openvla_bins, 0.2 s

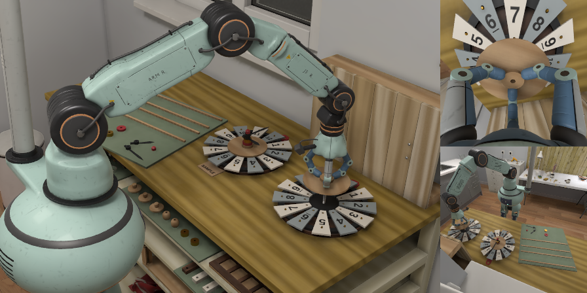R 285 90 1564, 0 86 51, 17 -50 85, 31, tips 0 -24 132, 20 11 132, -22 10 132. Base. Camera 974, 0 -86 -51

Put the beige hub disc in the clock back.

128 132 130 126 128 128 30 128 128 128 128 128 128 128 128 128 128 128 128
